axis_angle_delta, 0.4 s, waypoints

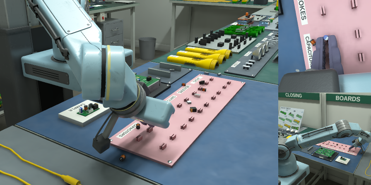R 556 -298 30, 0 68 -73, 100 0 0, 6. Base. Camera 839 -766 319, -50 78 -38, 84 54 0

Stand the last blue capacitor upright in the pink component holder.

position: -0.2 0.1 0.0; rotation: -0.04 0.12 -0.99 12.8; gripper: 0.0
base: 0.0 0.0 0.0
